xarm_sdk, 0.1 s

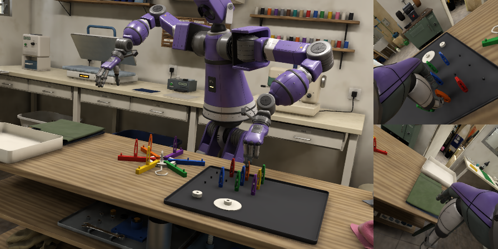R 371 -389 222, 0 0 -100, 95 30 0, 96, tips 15 -12 123, 21 106 124, 4 106 125, -13 107 122. L 279 481 73, 0 0 -100, -89 -46 0, 13, tips 15 -27 125, 15 -67 126, 6 -43 73, -10 -40 66. Base. Camera 1321 1367 489, -63 -75 -22, -78 62 9
right.set_servo_cartesian([370.7, -389.4, 221.6, -179.9, 0.1, 107.3])
right.set_gripper_position(850)
right.move_thumb(15.0, -12.0, 123.1)
right.move_index(21.1, 105.6, 124.2)
right.move_middle(4.0, 106.3, 125.3)
right.move_ring(-12.5, 106.7, 121.6)
left.set_servo_cartesian([278.6, 481.3, 73.4, -180.0, 0.2, -62.5])
left.set_gripper_position(114)
left.move_thumb(15.0, -27.0, 124.7)
left.move_index(15.3, -66.7, 125.8)
left.move_middle(5.9, -43.2, 73.5)
left.move_ring(-10.0, -40.3, 66.0)
base.move(0.0, 0.0, 0.0)

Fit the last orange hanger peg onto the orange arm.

right.set_servo_cartesian([370.6, -389.2, 221.7, -180.0, 0.2, 107.3])
left.set_servo_cartesian([278.6, 481.3, 61.4, -179.9, 0.2, -62.5])
left.set_gripper_position(51)
left.move_thumb(15.0, -32.0, 124.7)
left.move_index(15.3, -60.7, 125.8)
left.move_middle(5.9, -43.2, 74.5)
left.move_ring(-10.0, -39.6, 65.4)
